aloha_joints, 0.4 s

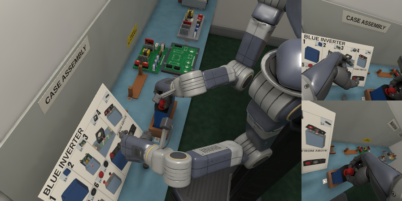R joints -67 26 9 88 -46 -115 83, 362 53 203, 1 0 -100, 72 -69 0, 19, tips 16 29 124, 24 64 125, 6 63 125, -10 43 56, -22 42 51. L joints 43 -4 -1 115 55 -87 0, 406 234 251, 20 -74 -65, -96 -27 1, 32, tips 15 -14 124, 15 -79 126, 6 -44 74, -10 -40 66, -22 -39 60. Torso joints 687. Base. Camera 253 622 950, 16 -59 -79, -96 -29 2
[0.755, -0.077, -0.018, 2.008, 0.954, -1.511, -0.001, 0.33, 0.015, -0.014, 0.124, 0.015, -0.079, 0.126, 0.006, -0.044, 0.074, -0.010, -0.040, 0.066, -0.022, -0.039, 0.060, -1.177, 0.456, 0.165, 1.542, -0.796, -2.009, 1.456, 0.20, 0.016, 0.029, 0.124, 0.024, 0.064, 0.125, 0.006, 0.063, 0.125, -0.010, 0.043, 0.056, -0.022, 0.042, 0.051, 0.687, 0.000, 0.000, 0.000]

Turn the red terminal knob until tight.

[0.754, -0.078, -0.018, 2.008, 0.954, -1.509, -0.003, 0.34, 0.015, -0.014, 0.124, 0.015, -0.079, 0.126, 0.006, -0.043, 0.073, -0.010, -0.040, 0.066, -0.021, -0.039, 0.059, -1.372, 0.560, 0.477, 1.438, -0.966, -2.009, 1.551, 0.29, 0.016, 0.024, 0.124, 0.024, 0.070, 0.125, 0.006, 0.068, 0.126, -0.011, 0.042, 0.056, -0.021, 0.041, 0.052, 0.688, 0.000, 0.000, 0.000]
